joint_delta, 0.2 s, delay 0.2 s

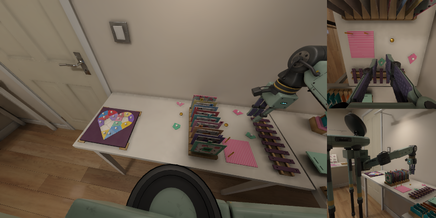R joints 93 106 -77 97 -72 100 -83, 598 -333 162, 0 1 -100, 100 1 0, 22. Torso joints 610. Base. Head 10 48. Camera 233 14 538, 66 12 -74, 17 -98 0

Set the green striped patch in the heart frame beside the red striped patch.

R506430426447412448369500 B500500500
